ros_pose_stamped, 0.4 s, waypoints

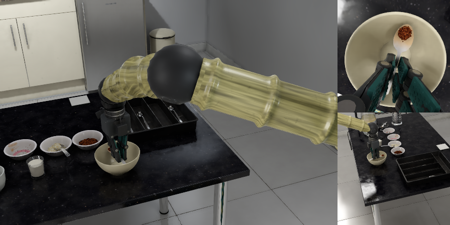R 878 -334 69, 0 0 -100, -54 -84 0, 8. Camera 233 622 832, 38 -79 -47, -91 -42 -2
pose: {position: {x: 0.8784, y: -0.3344, z: 0.0691}, orientation: {x: -0.959, y: 0.284, z: 0.000, w: 0.002}}
gripper: {position: 0.0081}

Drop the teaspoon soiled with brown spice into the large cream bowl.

pose: {position: {x: 0.8782, y: -0.3347, z: 0.0693}, orientation: {x: -0.959, y: 0.284, z: -0.001, w: 0.002}}
gripper: {position: 0.0323}
